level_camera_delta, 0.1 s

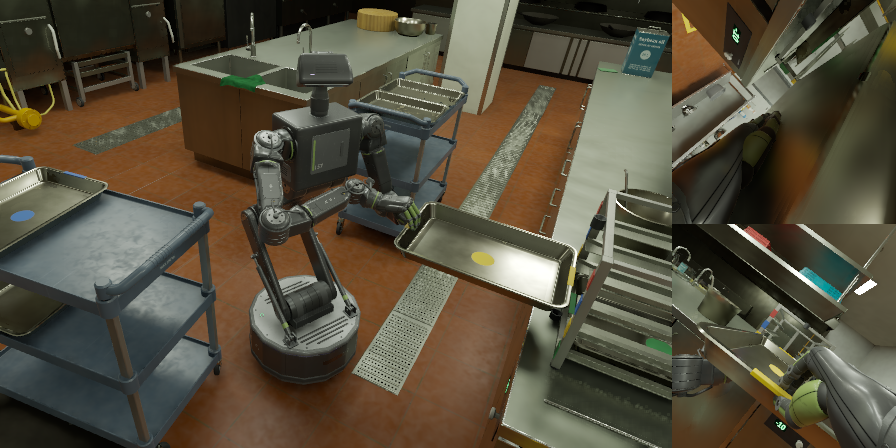R 311 795 1240, 62 76 -18, 73 -65 -21, 0, tips 16 38 122, 21 50 125, 5 48 124, -12 46 121, -27 49 109. L 486 782 1183, 7 -90 -44, -15 -45 88, 28, tips 49 -106 74, 26 -144 97, 4 -153 102, -17 -145 97, -40 -124 84. Base. Camera 1762, 4 55 84, 100 -7 0

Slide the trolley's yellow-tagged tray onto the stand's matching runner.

R504500498500500501500t500532484i497471482m501484489r501497498 L504496498499500499498t502501500i500503503m500503504r500501500 B500500500
